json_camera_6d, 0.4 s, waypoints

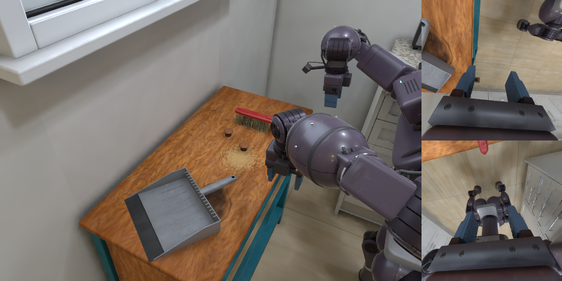R 419 -142 1088, 12 82 57, 49 -55 68, 60. L 195 98 832, 9 76 65, 87 26 -42, 60. Camera 783, 0 -78 -63
{"right": {"position": [0.419, -0.142, 1.088], "rotation": [-0.865, -0.193, 0.463, 0.487, -0.546, 0.682], "gripper": 0.060}, "left": {"position": [0.195, 0.098, 0.832], "rotation": [0.487, -0.600, 0.635, 0.869, 0.258, -0.422], "gripper": 0.060}}

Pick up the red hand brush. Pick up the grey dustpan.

{"right": {"position": [0.376, -0.141, 1.124], "rotation": [-0.856, -0.136, 0.499, 0.485, -0.546, 0.683], "gripper": 0.060}, "left": {"position": [0.148, 0.097, 0.862], "rotation": [-0.146, -0.649, 0.746, 0.988, -0.141, 0.070], "gripper": 0.060}}
